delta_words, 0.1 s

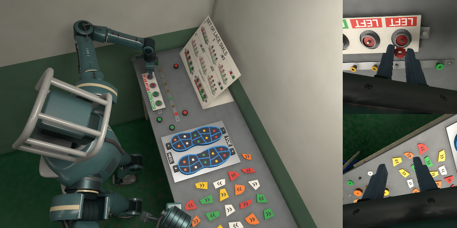R 32 845 26, 0 100 0, -4 0 100, 44. L -85 1087 826, 0 100 0, -4 0 100, 19. Base. Camera 1156, 3 89 46, 100 -3 0

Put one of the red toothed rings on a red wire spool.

R right 0 tipaway 0 L left 2 down 7 away 1 close 4 B500500500
